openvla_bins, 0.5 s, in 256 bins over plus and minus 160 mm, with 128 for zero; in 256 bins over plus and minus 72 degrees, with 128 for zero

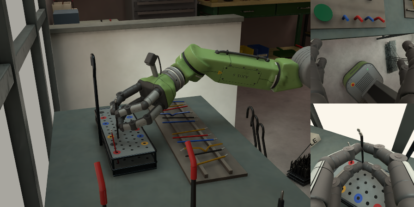R -73 31 728, -68 53 -50, -69 -25 68, 0, tips 18 -7 147, 18 8 147, -18 6 146, -18 -6 146. L 373 112 376, -46 64 61, -8 -72 69, 126, tips 18 74 147, 18 -74 147, -18 -74 147, -18 74 147. Base. Camera 394, -3 -93 -37

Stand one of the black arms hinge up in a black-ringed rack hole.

123 141 131 128 128 128 0 128 128 128 128 128 128 128 128 128 128 128 128 128 128 128 128 128 128 255 128 128 128 128 128 128 128 128 128 128 128 128 128 128 128
